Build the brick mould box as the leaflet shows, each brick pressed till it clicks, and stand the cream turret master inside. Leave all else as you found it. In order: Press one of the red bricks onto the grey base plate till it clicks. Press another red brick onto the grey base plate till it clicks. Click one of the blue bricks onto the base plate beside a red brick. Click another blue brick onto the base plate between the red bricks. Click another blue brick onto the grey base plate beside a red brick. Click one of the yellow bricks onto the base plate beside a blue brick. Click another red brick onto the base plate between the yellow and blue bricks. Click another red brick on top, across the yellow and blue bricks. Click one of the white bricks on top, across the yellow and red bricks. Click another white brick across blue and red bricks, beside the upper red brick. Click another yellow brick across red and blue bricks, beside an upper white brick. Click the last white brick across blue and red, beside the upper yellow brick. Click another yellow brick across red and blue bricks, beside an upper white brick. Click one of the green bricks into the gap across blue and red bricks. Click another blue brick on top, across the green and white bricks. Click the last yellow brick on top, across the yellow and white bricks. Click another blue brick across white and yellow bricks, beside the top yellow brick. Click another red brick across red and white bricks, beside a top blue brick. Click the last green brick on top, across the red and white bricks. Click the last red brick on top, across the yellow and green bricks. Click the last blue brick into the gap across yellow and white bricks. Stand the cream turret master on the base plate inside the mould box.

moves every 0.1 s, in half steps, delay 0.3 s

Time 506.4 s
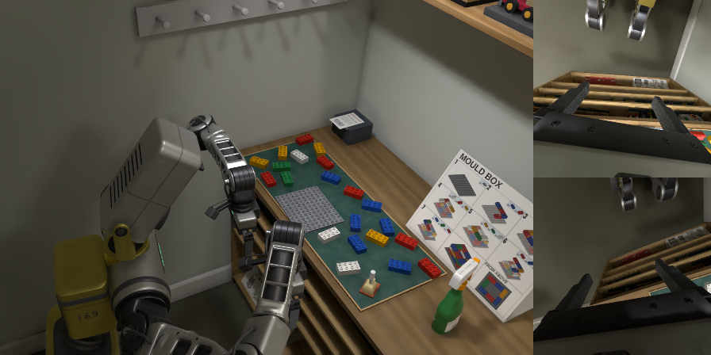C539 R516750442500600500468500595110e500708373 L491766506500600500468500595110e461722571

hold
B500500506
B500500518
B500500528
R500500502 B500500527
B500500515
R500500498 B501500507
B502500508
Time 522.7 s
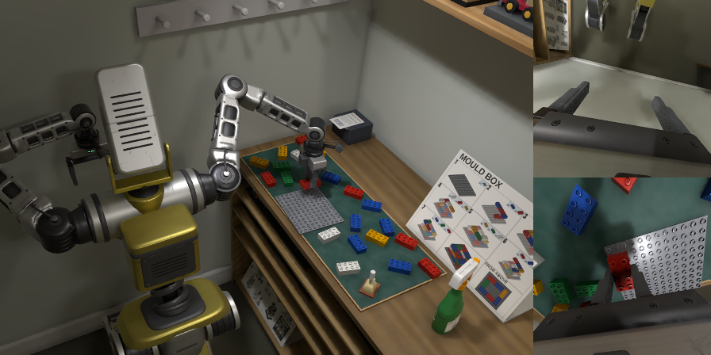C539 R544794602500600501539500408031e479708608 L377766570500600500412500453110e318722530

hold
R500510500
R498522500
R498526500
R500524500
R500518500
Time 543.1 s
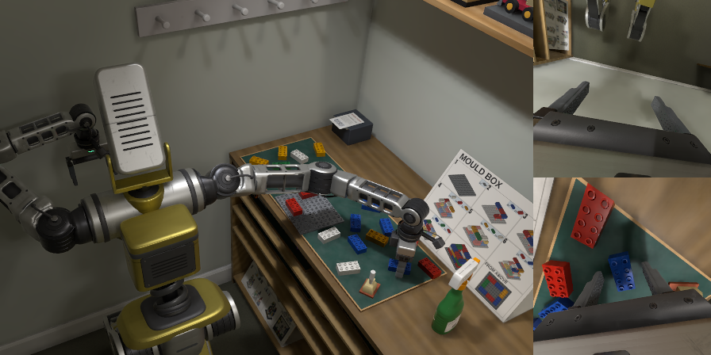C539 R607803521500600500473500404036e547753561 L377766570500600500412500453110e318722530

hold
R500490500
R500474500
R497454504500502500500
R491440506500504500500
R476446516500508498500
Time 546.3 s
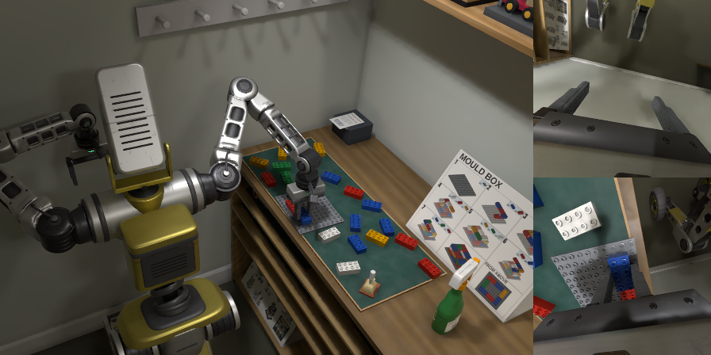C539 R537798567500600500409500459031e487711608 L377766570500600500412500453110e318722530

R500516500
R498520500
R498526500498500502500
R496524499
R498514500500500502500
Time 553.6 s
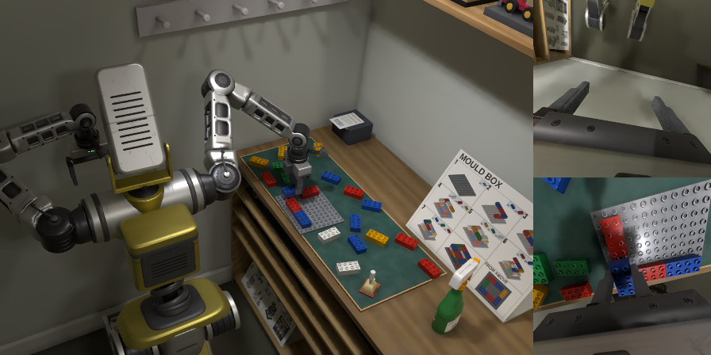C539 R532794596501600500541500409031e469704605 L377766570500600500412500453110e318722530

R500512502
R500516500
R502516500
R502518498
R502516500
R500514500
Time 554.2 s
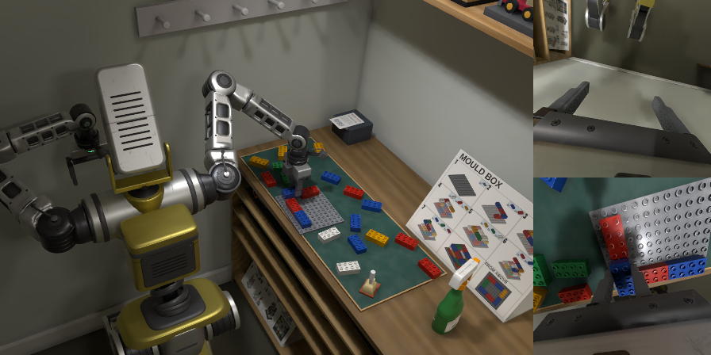C539 R532797596501600500541500409031e470705606 L377766570500600500412500453110e318722530

R500514500
R500516498
R500520498
R498526498
R498526498
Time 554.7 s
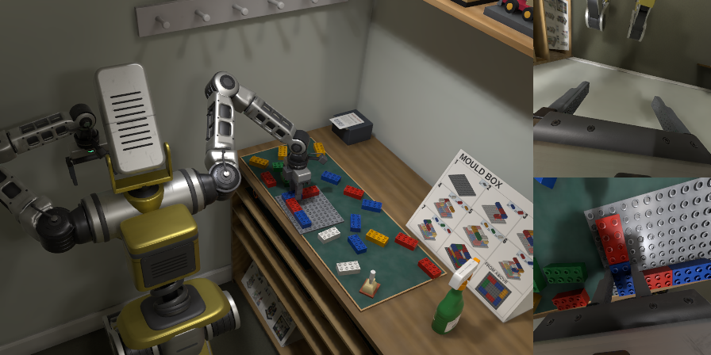C539 R532800596501600500540500409031e472707607 L377766569500600500412500453110e318722530

R500516498
R500504500
R500502500
hold
hold
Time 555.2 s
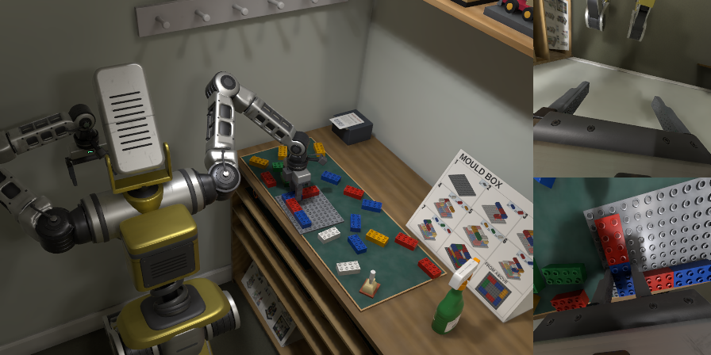C539 R532801596501600501541500409031e472707607 L377766569500600500412500453110e318722530

hold
R500502500500500502515
hold
hold
hold
R500490500
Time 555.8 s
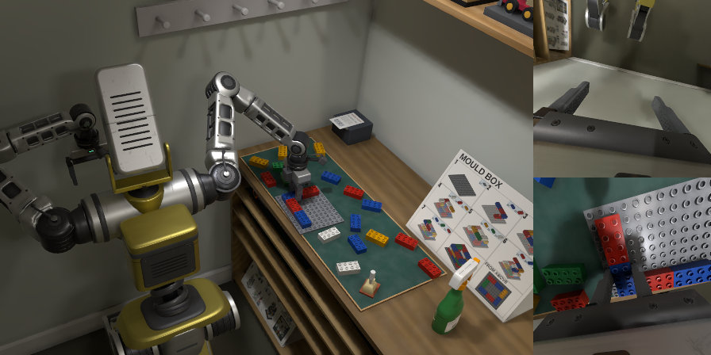C539 R532802596501600501541500409046e473707607 L377766570500600500412500453110e318722530

R500474500
R507462505500504500500
R518458514500514500500
R537468532500530500500
R559484551500550500500
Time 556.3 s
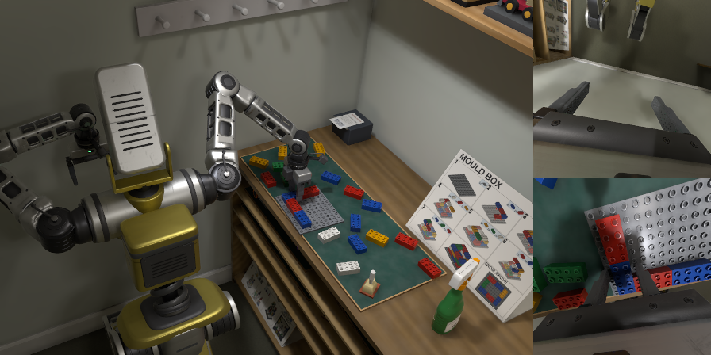C539 R532798596500600500540500409046e471705606 L377766570500600500412500453110e318722530

R580496567500566500500
R595500578500576500500
R593502578500576500500
R584502570502570500500
R566506556502556500500
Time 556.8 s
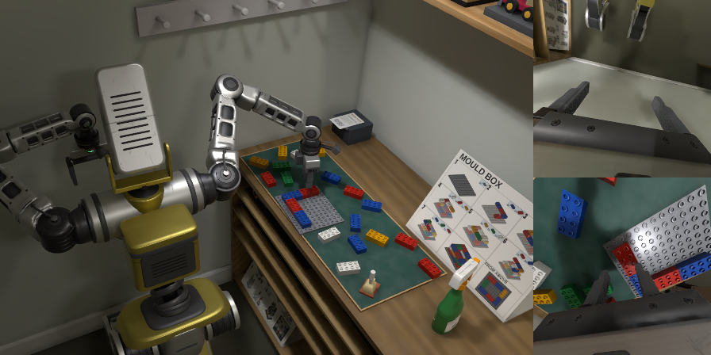C539 R547792608500600500500500400046e481714610 L377766570500600500412500453110e318722530

R546514538502538500500
R524516521502522498500
hold
R501502504
R500500502500500500500
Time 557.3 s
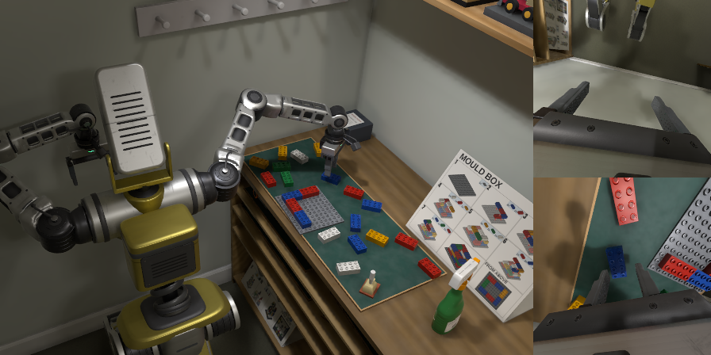C539 R565794623500600500452499412046e496724611 L378766570500600500412500453110e318722530

hold
hold
R500514498
R500528500
R500534500
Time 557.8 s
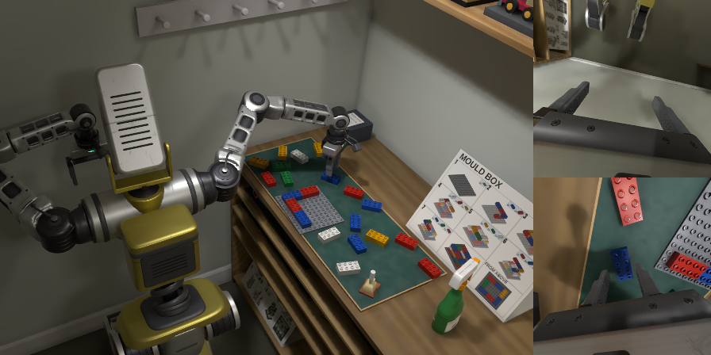C539 R565795624500600500450500414046e496724611 L377766570500600500412500453110e318722530

R500530500
R500522498
R500514500
hold
hold
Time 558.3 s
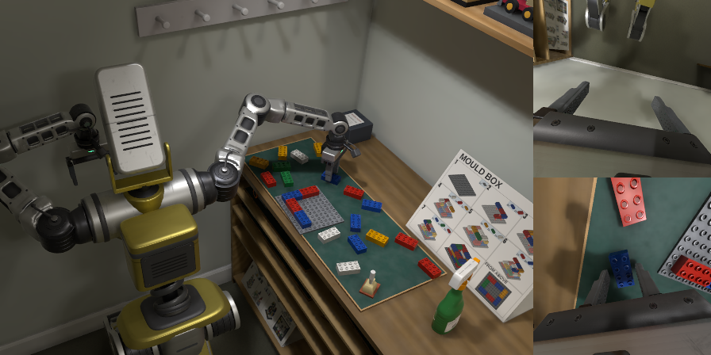C539 R565802624500600500450500414046e497728612 L377766570500600500412500453110e318722530

hold
R500500500500500500460
R500500500500500500460
R500500500500500500460
R500500500500500500490
R500496500500500500490
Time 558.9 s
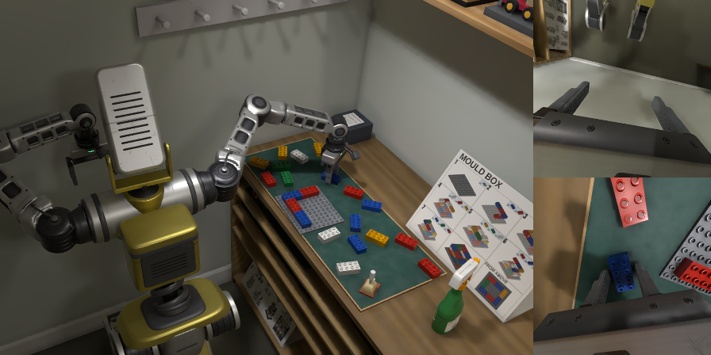C539 R565803624500600500450500414031e497728612 L377766570500600500412500453110e318722530

R500488500500500500490
R500474500
R498460498
R493454486500508500500
R486458467500520500500
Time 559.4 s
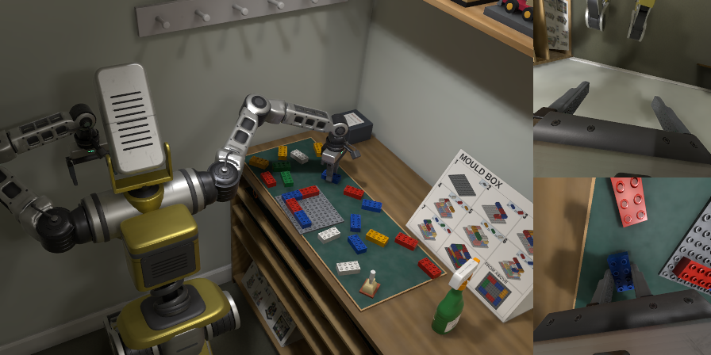C539 R565800624500600500450500414031e496727612 L377766570500600500412500453110e318722530

R476470438500534500500
R465484409500550500500
R459496396500558502500
R459508398500558502500
R468514416498548502500
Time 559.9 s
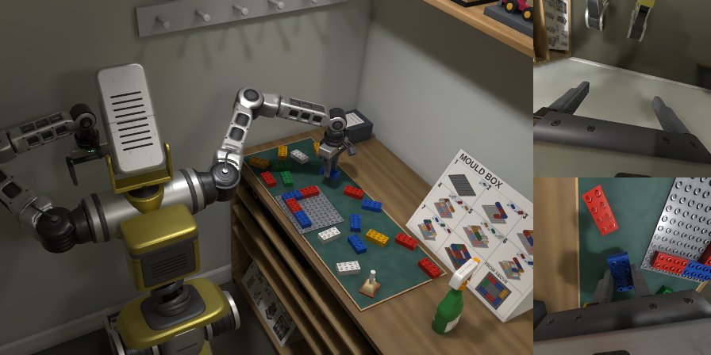C539 R560791611501600501430501428031e489720611 L377766570500600500412500453110e318722530

R479516443498532500500
R488512467498518500500
hold
hold
hold
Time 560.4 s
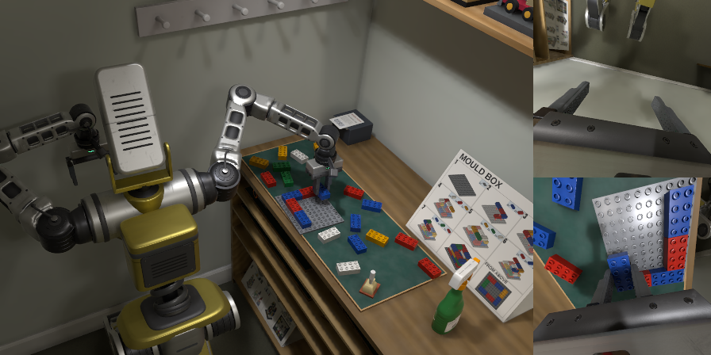C539 R553794592501600500409501459031e486720612 L377766570500600500412500453110e318722530

hold
R500508498
R502516498
R502518500
R500516502
R498516500
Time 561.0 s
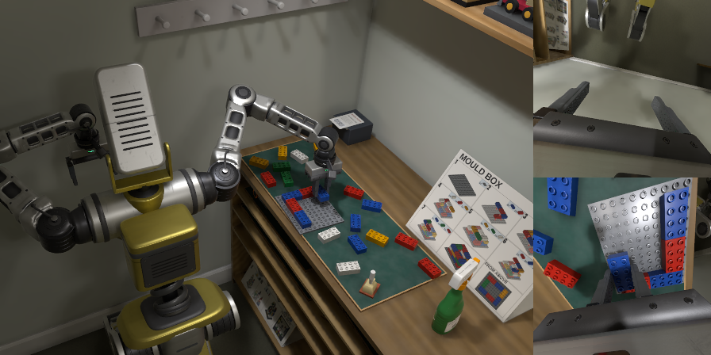C539 R553795592500600500409500459031e486720612 L377766570500600500412500453110e318722530

R500516500
R500514500
R500514500
R498516500
R498520500
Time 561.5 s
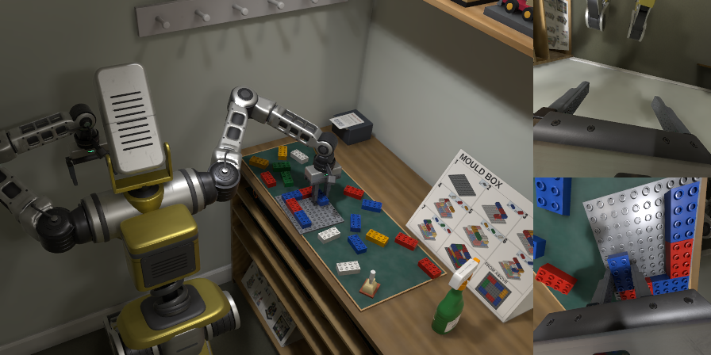C539 R553800592500600500409500459031e487722612 L377766570500600500412500453110e318722530

R498528500500500502500
R498528500
R498516500
R500506500
R500502500
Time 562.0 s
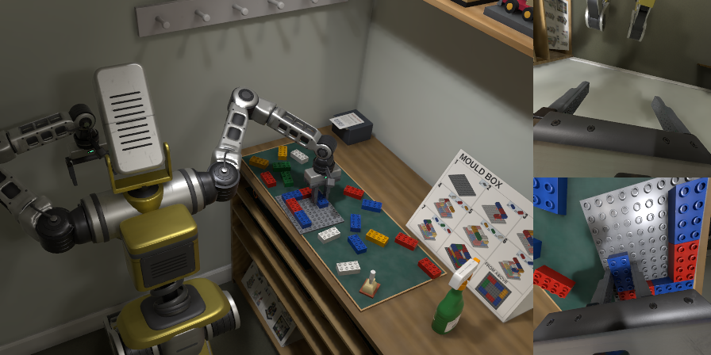C539 R553801592501600500409501459031e488722612 L377766569500600500412500453110e318722530

hold
R500502500500500500500
hold
hold
R500502500500500500515
hold
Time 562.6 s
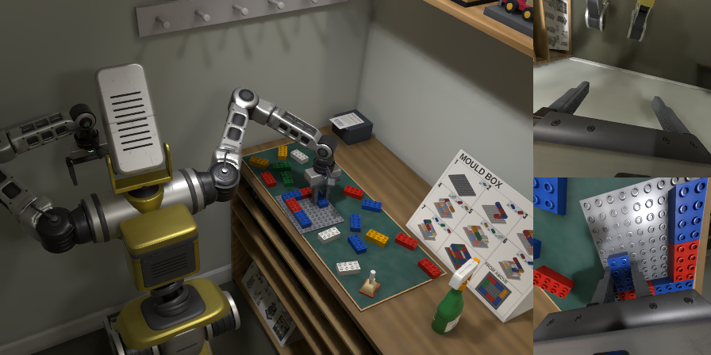C539 R553801592501600500409500459031e488722612 L377766570500600500412500453110e318722530

hold
hold
R500498500
R502484500
R502466498
R513454488500494502500
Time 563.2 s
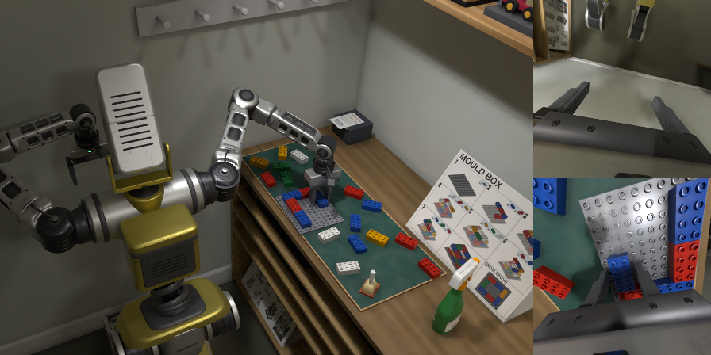C539 R553802592501600500409500459046e488722612 L377766570500600500412500453110e318722530

R526454473500490502500
R549472451500482500500
R569490432500476500500
R584500417500470500500
R592502408500466500500
